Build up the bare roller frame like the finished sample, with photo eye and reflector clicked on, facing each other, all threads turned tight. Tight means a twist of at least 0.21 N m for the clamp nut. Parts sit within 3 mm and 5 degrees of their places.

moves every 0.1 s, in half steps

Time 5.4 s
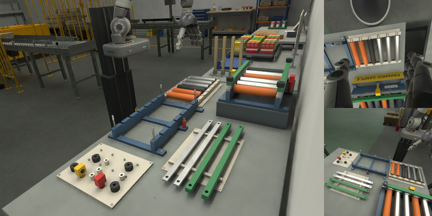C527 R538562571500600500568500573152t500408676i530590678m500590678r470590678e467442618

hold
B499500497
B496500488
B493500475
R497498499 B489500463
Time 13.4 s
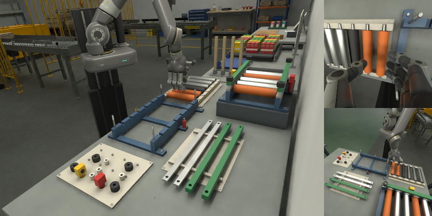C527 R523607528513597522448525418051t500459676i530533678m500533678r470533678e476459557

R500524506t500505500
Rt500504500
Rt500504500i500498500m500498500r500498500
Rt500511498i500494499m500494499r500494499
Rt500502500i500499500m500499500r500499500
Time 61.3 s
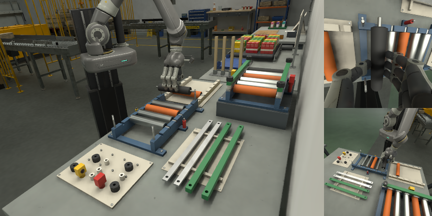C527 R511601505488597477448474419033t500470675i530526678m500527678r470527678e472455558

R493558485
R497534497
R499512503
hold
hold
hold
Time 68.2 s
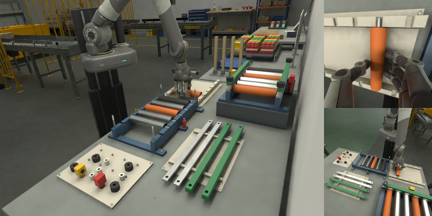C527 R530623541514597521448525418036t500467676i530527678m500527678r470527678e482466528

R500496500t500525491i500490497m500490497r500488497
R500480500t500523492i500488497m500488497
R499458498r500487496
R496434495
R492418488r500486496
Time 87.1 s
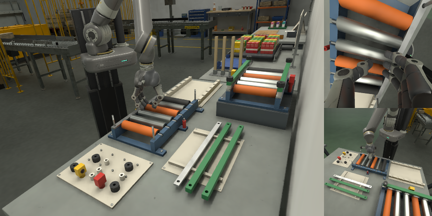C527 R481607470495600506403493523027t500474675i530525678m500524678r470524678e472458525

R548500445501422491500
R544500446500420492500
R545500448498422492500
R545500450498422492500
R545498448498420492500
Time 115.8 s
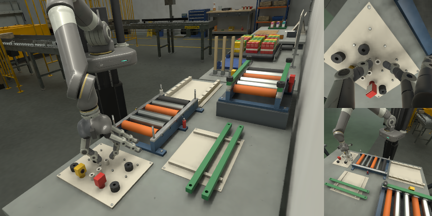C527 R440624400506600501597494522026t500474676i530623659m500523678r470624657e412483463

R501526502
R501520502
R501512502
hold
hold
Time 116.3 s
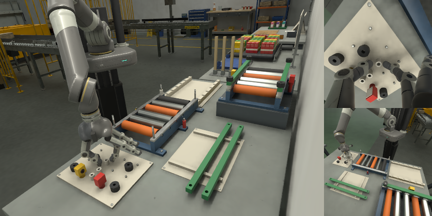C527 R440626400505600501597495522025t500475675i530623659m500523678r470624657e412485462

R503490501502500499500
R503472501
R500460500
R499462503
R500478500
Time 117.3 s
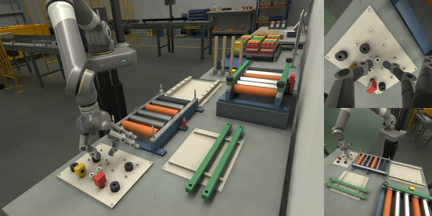C527 R440620400505600502597495522026t500474676i530623659m500523678r470624657e412481465

R500532500
R500530500
R500526500
R500520500
R501512502
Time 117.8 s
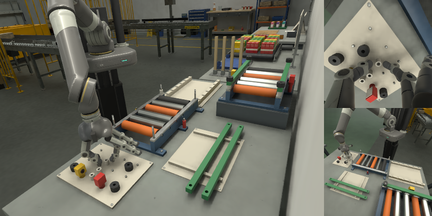C527 R440626400505600501597495522025t500474675i530623659m500523678r470624657e412485462

R503510501
hold
hold
R503490501
R503472501
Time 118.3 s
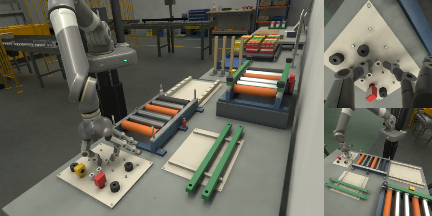C527 R441624400505600501597495522026t500474676i530623659m500523678r470624657e413485462

R500460500499500498500
R499462503
R500478500
hold
hold
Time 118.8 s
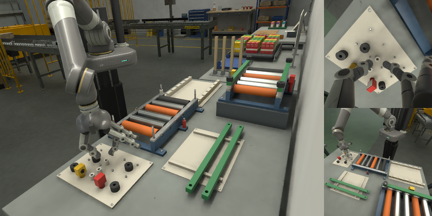C527 R441618400505600501597495522026t500474676i530623659m500523678r470624657e412480465

hold
R501512502
R501526502
R500532500
R500530500
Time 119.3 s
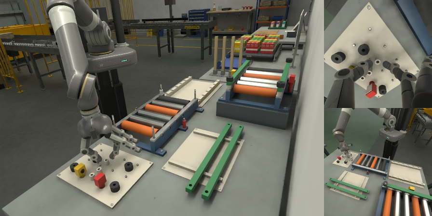C527 R441624400505600501597495522026t500474676i530623659m500523678r470624657e412483463

R500526500
R500520500
hold
hold
R503490501
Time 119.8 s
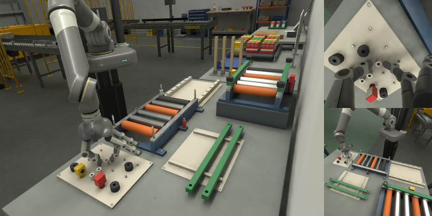C527 R440626400505600501597495522026t500474676i530623659m500523678r470624657e413485462

R503472501
R500460500
R499462503
R500478500
hold
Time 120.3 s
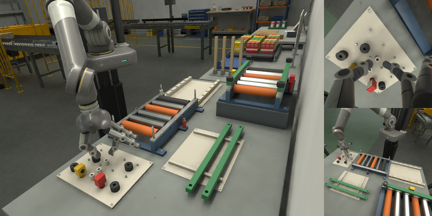C527 R441618400505600501597495522026t500474676i530623659m500523678r470624657e412480465

hold
hold
R500512500
R500526500
R500532500
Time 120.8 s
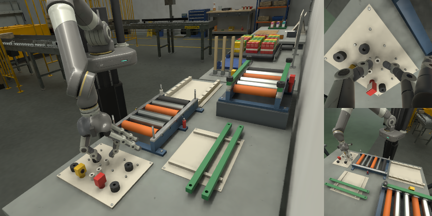C527 R441621400505600501597495522026t500474676i530623659m500523678r470624657e412482464

R500530500
R501526502
R501520502
R501512502
hold
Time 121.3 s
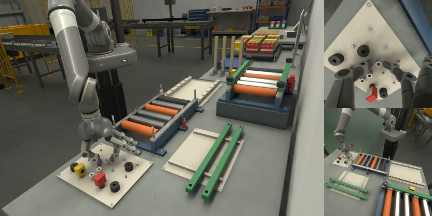C527 R440626400505600501597495522025t500474675i530623659m500523678r470624657e412485462

hold
R503490501
R503472501
R500460500
R498462501
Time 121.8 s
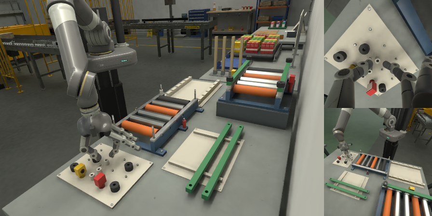C527 R440620400505600501597495522026t500474676i530623659m500523678r470624657e412482464

R500478500
hold
hold
hold
R497500490500512500500
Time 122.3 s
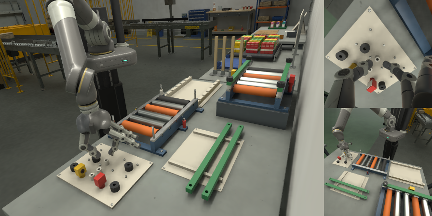C527 R440618400505600501597495522026t500474676i530623659m500523678r470624657e412480465

R494502481500528500500
R493504479500544500500
R492504480500558500500
R492502480500566500500
R493504479500570500500
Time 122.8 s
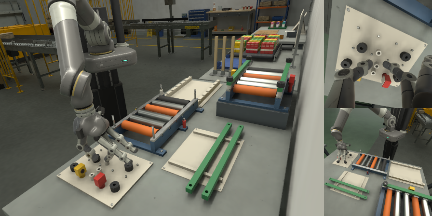C527 R438619394505600499597495477026t500474676i530623659m500523678r470624657e415482464

R493504479500566500500
R494504481500560500500
R494502481498544501500
R492502482498528501500
hold
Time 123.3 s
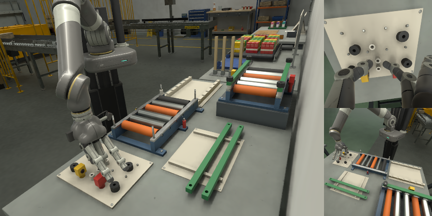C527 R436620388504600496574495433026t500474676i530623659m500523678r470624657e421484463

R497500497500502500500
R500500500500500500500
hold
R500502500
R500516500
R502530499
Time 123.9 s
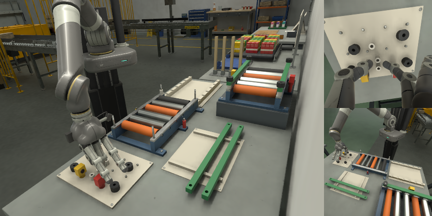C527 R436620388504600496574495433026t500474676i530623659m500523678r470624657e421485462

R502534499
R500526500
R499514503
R500504500
hold
hold
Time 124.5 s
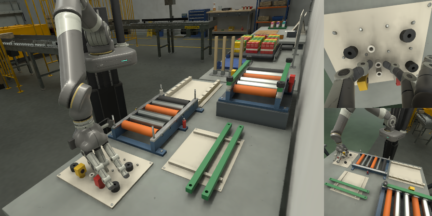C527 R437627388504600497574495433025t500474676i530623659m500523678r470624657e421489461

Rt500505500i500502498m500496500
hold
Rm500496500
Rt500505500m500496500
Rt500505499i500502498m500493498r500499501
Rt500512496i500499501m500482493r500493505
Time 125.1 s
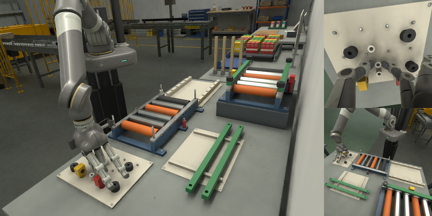C527 R436627388504600497574495433015t500480676i530621660m500518678r470624657e421489461

Rt500516493i500495504m500476489r500493506
Rt500514494i500492506m500479491r500492506
R500488500t500513495i500491507m500481492r500492506
R500468500t500512496i500492506m500482493r500492506
R504446505t500511496i500492505r500492505
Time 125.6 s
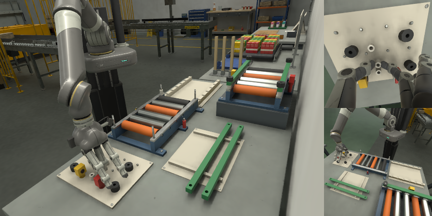C527 R437624388504600496574494433011t500482675i530612667m500516677r470613666e421487462

R513428515i500496503m500483493r500492505
R529422531500502500500i500498501r500492505
R545428551500504500500t500510496i500497502m500484494r500492505
R561444567500506500500i500499500m500485494r500492505
R567458575503508501500t500509497r500493504
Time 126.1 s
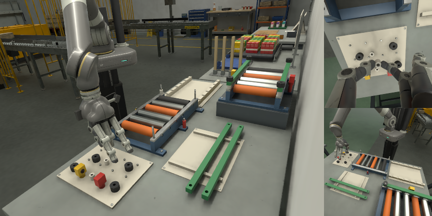C527 R446605399504600495572493431011t500482675i530603674m500516677r470601673e425470473

R571472580503510501500m500486495
R571482580502512499500r500498501
R574486582502514499500r500499500
R574488582503514501500t500508497m500487495
R574490582503512501500r500499500
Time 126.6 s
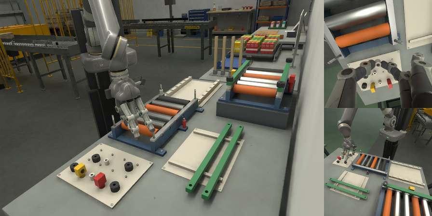C527 R466600421503600495563494423011t500482675i530602674m500516677r470597676e437460487

R574490582500512500500m500488495r500498501
R572490582500512500500t500507497
R572490584502512499500m500488496
R574490582502512499500
R574490582502514499500
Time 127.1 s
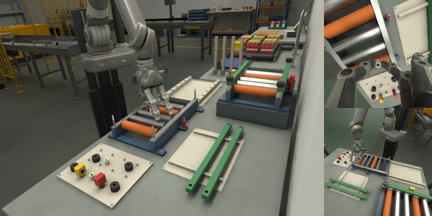C527 R485597441503600495555494416011t500481675i530602674m500516677r470595677e447454500

R574490582502514499500
R572490582500512500500
R572490582500512500500
R572490582502512499500i500506496m500489496
R574490582502512499500t500507498
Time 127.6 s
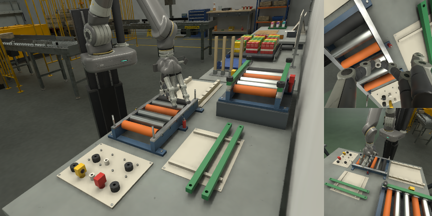C527 R505595463502600495543494410011t500481675i530602674m500516678r470595677e456452513

R573490580500512500500
R574490582500510500500
R574490582500508500500
R569490581502506499500t500506497m500490496
R568490577502504499500t500506498
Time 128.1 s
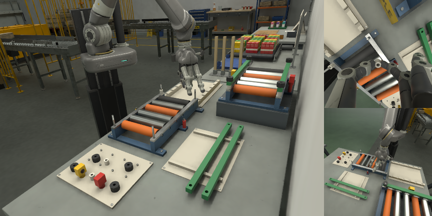C527 R528592488502600495534495406012t500481675i530603674m500516678r470595677e465453525

R558494566m500491497
R542496548
R525496528
R510496512
hold
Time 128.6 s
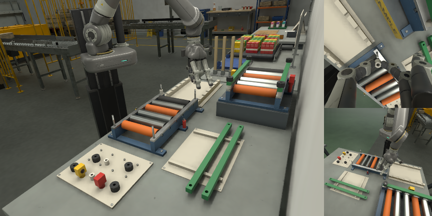C527 R538590499501600495533495406012t500481675i530603674m500517678r470595677e469455530

hold
hold
R497518499497502499500
R497534499
R500538500
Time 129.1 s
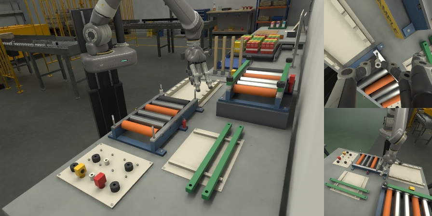C527 R538595499502600494532494406012t500481675i530603674m500517678r470595677e471456529

R500532500
R498528501
R498528501
R500534500
R499540498
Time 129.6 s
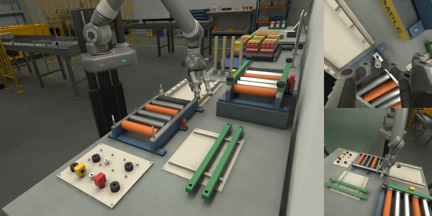C527 R538604499502600494532494406012t500481675i530603674m500517678r470595677e475460528

R499540498
R500538500499500498500
R500528500
R498518501
hold
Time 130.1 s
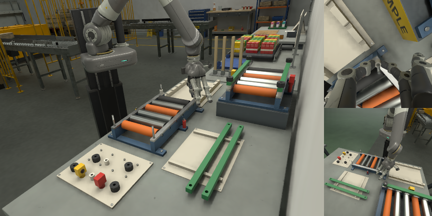C527 R538612499502600494532494406012t500481675i530603674m500517678r470595677e480465526

Rt500505498m500492497
hold
R500500500
Rt500504499i500504497m500494498
Rt500501499i500502499m500498499
Rt500499500i500501500m500501500
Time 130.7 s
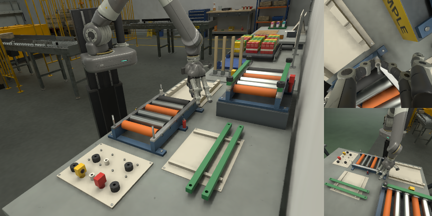C527 R538612499503600494532494406012t500481676i530602674m500517678r470595677e480465526

Rt500498500m500502500
Rt500497500m500503500
Rt500495500i500499500m500504500
Ri500504498m500504500r500505497
Ri500513491r500517491
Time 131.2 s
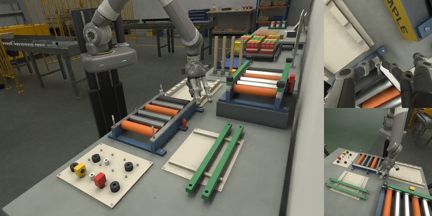C527 R538612499503600494532494406020t500477676i530602674m500521678r470595677e480465526

Ri500515490m500502500r500520488
Ri500512492r500519487
R500498500t500499500i500510492r500513490
R500480500i500507494r500511492
R497462497i500505496
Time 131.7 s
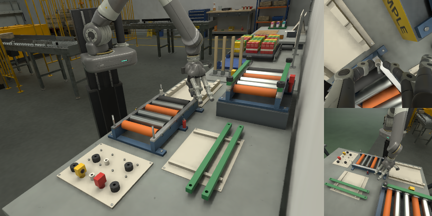C527 R538610499502600494532494406025t500475676i530619662m500523678r470620661e479464527

R481458479i500505496r500504497
R462468458i500504496
R444480436r500501499
R434488424501502502500i500503497
R429492420501504502500i500503497
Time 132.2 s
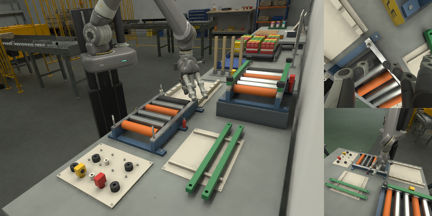C527 R526603486502600494532493405025t500474676i530621661m500523678r470624658e470457521

R429496420500504500500
R428498418500506500500
R428500418500508500500i500503497
R428500418500508500500r500503497
R427500420501506502500
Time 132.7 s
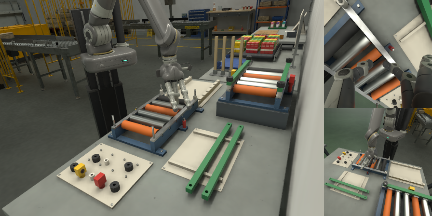C527 R508602466502600494527494404025t500474676i530620661m500523678r470623659e460456510

R427500420501506502500i500503497
R428500418500508500500
R428500418498508501500i500503497
R428498418498508501500i500506494
R429500420500508500500
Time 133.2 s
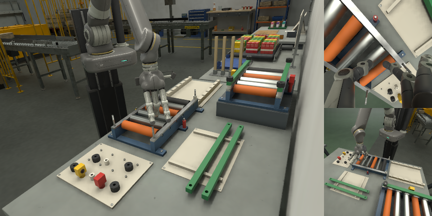C527 R486602442501600494520494402025t500474676i530618663m500523678r470623659e451457499

R429500420500508500500
R428500418500506500500
R428498418498506501500
R429500420498508501500
R428500418500508500500
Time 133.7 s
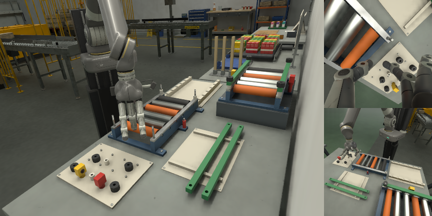C527 R466602420501600494513494401025t500474676i530619662m500523678r470623659e442461488

R428502418500508500500
R428502418500506500500
R429504420498506501500
R429510421498506501500
R431520421498506501500
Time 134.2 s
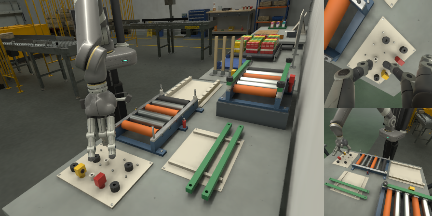C527 R448603399500600494508494400025t500474676i530619662m500523678r470623659e433470475

R434534424
R442552436500502500500
R455564451
R477560472
R492546488
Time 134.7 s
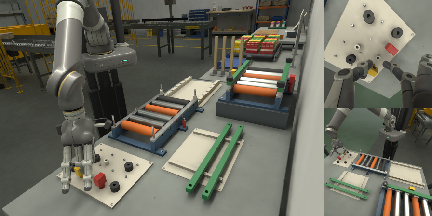C527 R432617382500600496505496400025t500474676i530619662m500523678r470623659e427486463

R499524498
hold
hold
hold
hold
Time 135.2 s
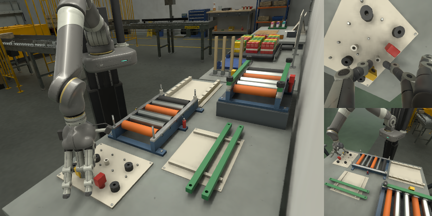C527 R432620382500600495505495400025t500474676i530619662m500523678r470623659e427488462

R500516500500506500500
R502532499500510500500
R503534501
R500526500
R498514501
